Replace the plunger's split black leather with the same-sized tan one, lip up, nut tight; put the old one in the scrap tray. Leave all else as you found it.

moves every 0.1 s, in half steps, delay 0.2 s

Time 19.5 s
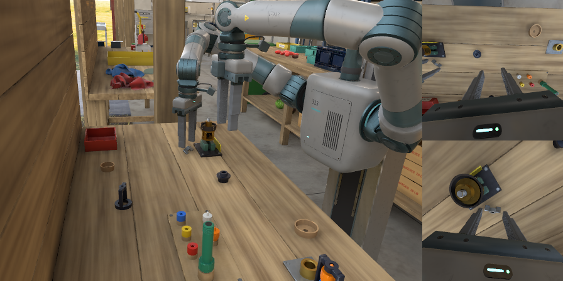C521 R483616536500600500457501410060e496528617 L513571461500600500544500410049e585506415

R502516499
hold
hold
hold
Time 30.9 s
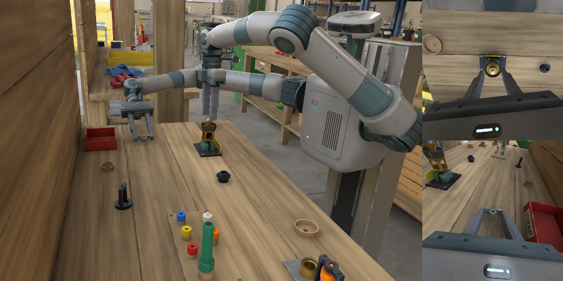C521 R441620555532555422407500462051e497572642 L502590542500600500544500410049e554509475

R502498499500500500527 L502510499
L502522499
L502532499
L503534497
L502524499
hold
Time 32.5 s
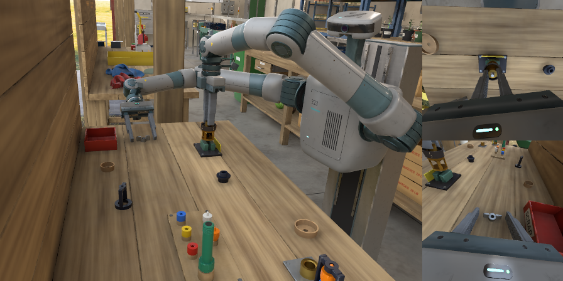C521 R440620555532555422407500462078e497572642 L502596542500600500544500410024e552512474

R502452499 L502460499
R504436499 L504448499e510482509
R506420499505498505500 L504436499
R511412498509494512500 L505430495
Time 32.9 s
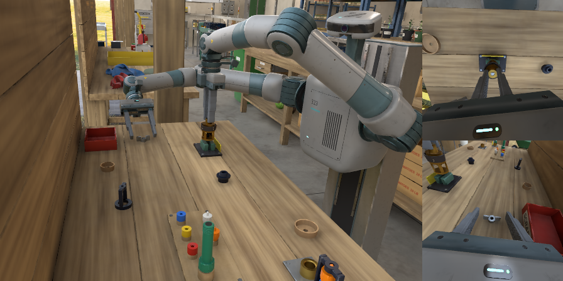C521 R440616555532555422407500462078e497571642 L502593542500600500544500410024e552511474

R521412497518490521500e506442501 L517432473
R532416493522486528500e509436504 L530440443
R547426491528484531500 L546460408
R562438488530482532500 L558482384e544470391
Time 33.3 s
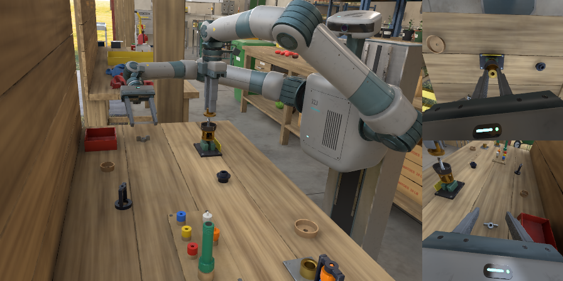C521 R442603555530561427409496459078e498565643 L503583540500600500544500410024e555507474

R573452486530482532500 L565502371e549478378
R579462486530480532500 L568510368e553484377
R584470485530480530500 L568514366e558492376
R586472483530478530500 L570514367e562498377
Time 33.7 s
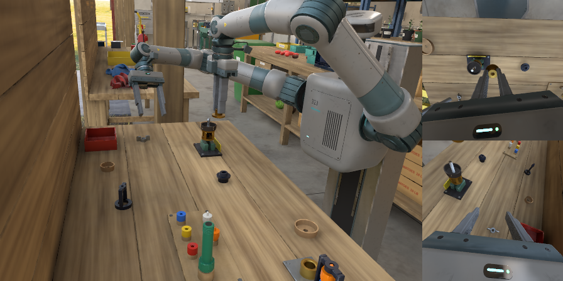C521 R451594553525576440415488449078e500555645 L511580522499600500544501410024e562501458

R587474481532476528500 L568516366e565502380
R587474481533476526500 L568516366
R587474481533476524500 L568514366
R588474484533476524500 L568514366
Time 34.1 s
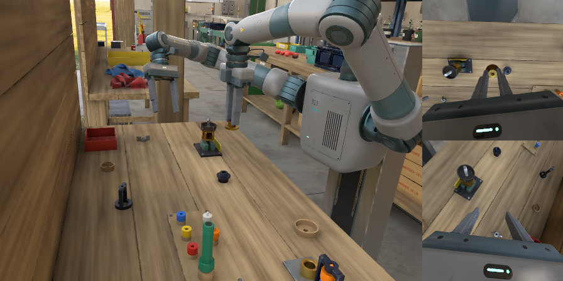C521 R464590550517589457424485437078e503548646 L521583501499600500544501410024e572500437

R588472484534474522500 L568514366e585522391
R588472484534474522500 L570516367e590526396
R586472485534474520500 L568516366e596530399
R586472483535474518500e497428436 L568516366e597538402
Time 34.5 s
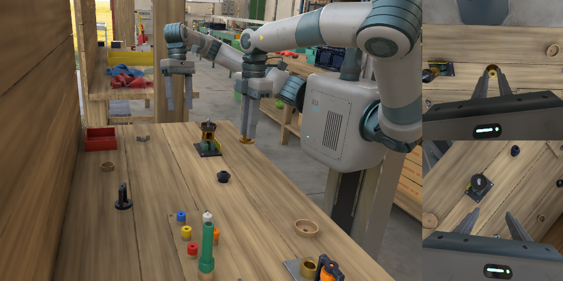C521 R478586547510597476435488425078e502540641 L531585480500600501544501410024e585503418

R587480481531478516500e497432436 L568514366e600544404
R587492479524482510500e498442440 L568514366e605550410
R580514482517490506500e496466456 L568516366e608556416
R567532485 L568516368e610560423
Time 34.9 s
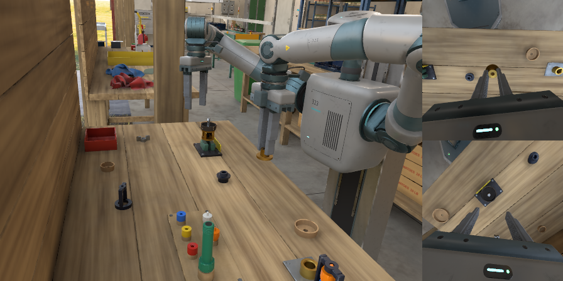C521 R491582544501600495446496416078e502529632 L541588458500600501544501410024e601508402

R545542490 L568516368e611564429
R528544494 L567520370e610568435
R515536497 L562538377e600574443
R508528500 L556560392e586578450
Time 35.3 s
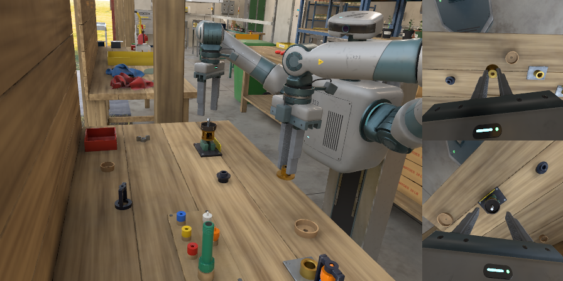C521 R501587542499600500449500414078e501525626 L552591437500600501544501410024e619517389

R504516499 L541584421e556572462
R502508500 L525594453
L513584478
L506562493
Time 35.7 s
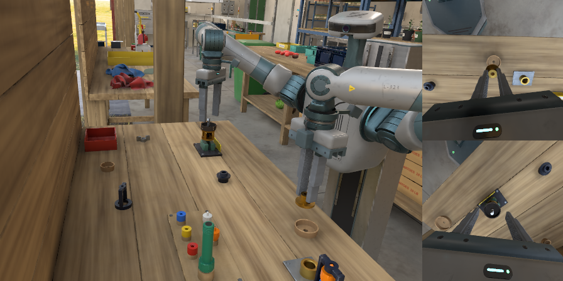C521 R502591541500600500449500414078e500527626 L560601421500600501544501410024e634529380

L502536499
hold
hold
hold
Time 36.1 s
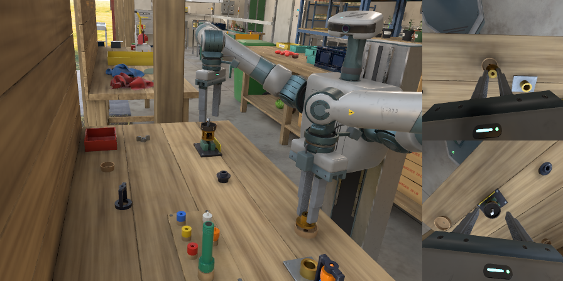C521 R502592541500600500449500414078e500527626 L561611419500600500544500410024e634535377

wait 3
R501500504
L499496504
hold
hold
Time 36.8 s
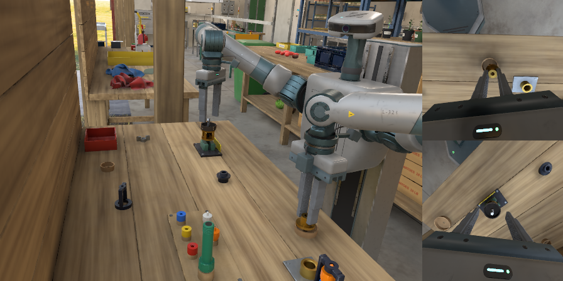C521 R502592541500600500449500414078e500527626 L561612419500600500544500410024e634536377

L501498502
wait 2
R500516502 L509500512
R500534502 L516500520
R500548502 L516500520
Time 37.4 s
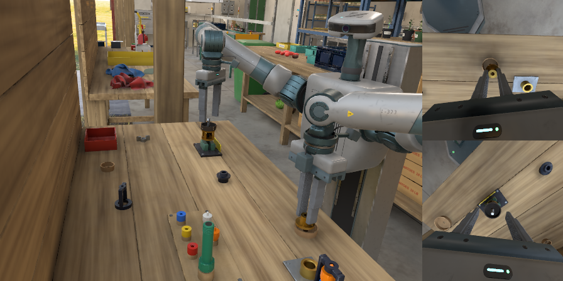C521 R502592542500600500449500414078e500527626 L560612419500600500544500410024e634535377

R501550502 L509500514
R501536502 L504506507
R501520502498498500466 L501514502
L502520500
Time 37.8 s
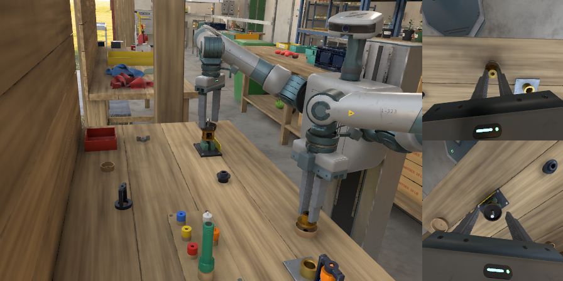C521 R502598542500600500449500414078e498530626 L562612422500600500544500410024e634535377

L502524500
L501522502
L501518502
hold
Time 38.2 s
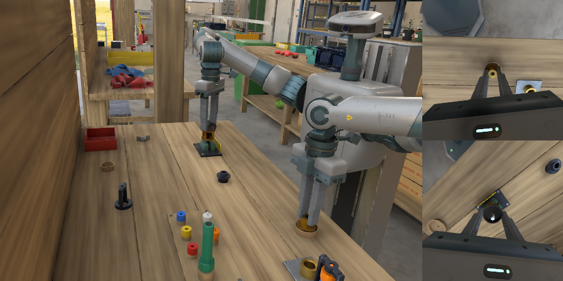C521 R502601542500600500450500414053e498532627 L562615422500600500544500410024e634537377

hold
hold
R501500502500500500490
hold
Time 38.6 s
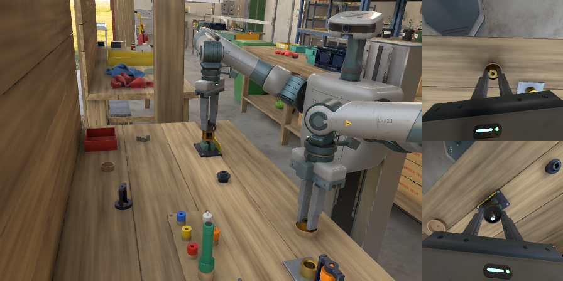C521 R502601542500600500450500414051e498532627 L562618422500600500544500410024e633538376

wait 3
R502488500 L501500502500500500540
R502476500 L501500502500500500540
R502460500 L502500500500500500540
R502448500e511474496 L502498500
R501438502e513470497
